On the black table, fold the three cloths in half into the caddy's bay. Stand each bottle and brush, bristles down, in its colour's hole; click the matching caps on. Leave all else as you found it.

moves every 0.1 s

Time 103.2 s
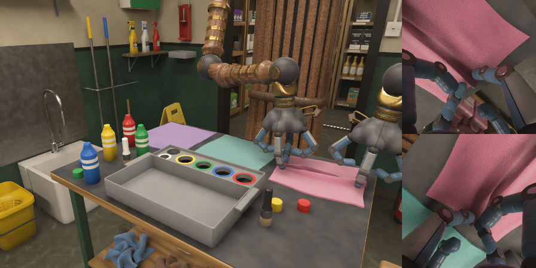C522 R569598449510599493444499417001t500501671i534500632m501522680r466500632e511538544 L614597419485599500556509583023t500523679i535500632m500480679r466500632e712494464

Lt500510501
Lt500508500
Lt500504499
Lt500500498
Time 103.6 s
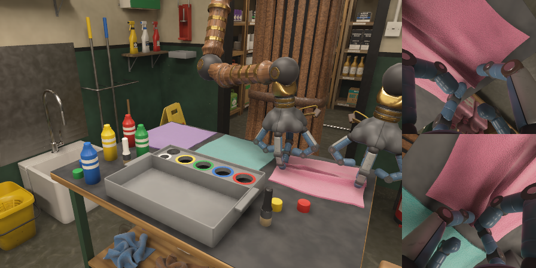C522 R569598449510599493444499417001t500501671i534500632m501522680r466500632e511538544 L614597419485599500556509583033t500533679i535500632m500480679r466500632e712494464

Lt500498498
hold
L500500501
L500501501
L499501501
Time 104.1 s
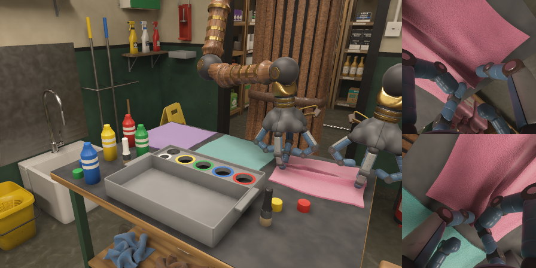C522 R569598449510599493444499417001t500501671i534500632m501522680r466500632e511538544 L614598419485599500556509583031t500531677i535500632m500480679r466500632e712494464

L499501501
L499500499t500501500
L498499498
L497499498
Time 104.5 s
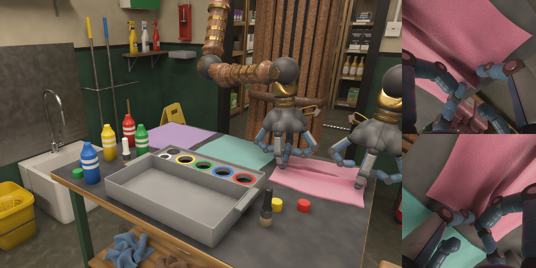C522 R569598449510599493444499417001t500501671i534500632m501522680r466500632e511538544 L613598418485599500556509583032t500532677i535500632m500480679r466500632e711494464

L497500498
L497500498
L498499498
L498499497
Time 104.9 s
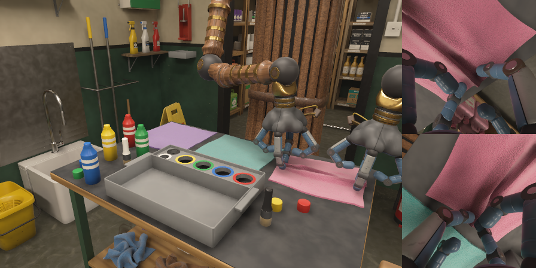C522 R569598449510599493444499417001t500501671i534500632m501522680r466500632e511538544 L612598417485599500556509583032t500532677i535500632m500480679r466500632e710495462

L498499498
L498499499
hold
hold
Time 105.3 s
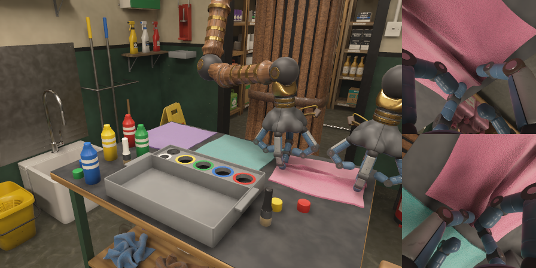C522 R569598449510599493444499417001t500501671i534500632m501522680r466500632e511538544 L612598416485599500556509583033t500532677i535500632m500480679r466500632e710495462

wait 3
Lt500492502m500506500
Lt500495504m500509497
Lt500495504m500510496
Lt500495503m500512494
